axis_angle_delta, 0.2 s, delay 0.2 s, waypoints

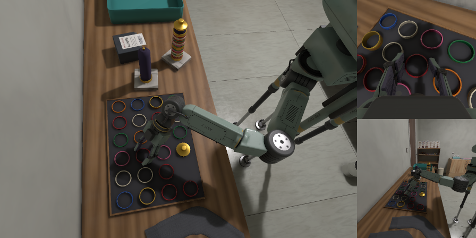R 903 163 31, 53 38 -76, 47 -88 -12, 59. Base. Camera 881 383 841, -17 -39 -91, -98 20 9

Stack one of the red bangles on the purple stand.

position: 0.0 -0.2 1.0; rotation: -0.80 -0.34 -0.50 0.2; gripper: 5.6
base: 0.0 0.0 0.0
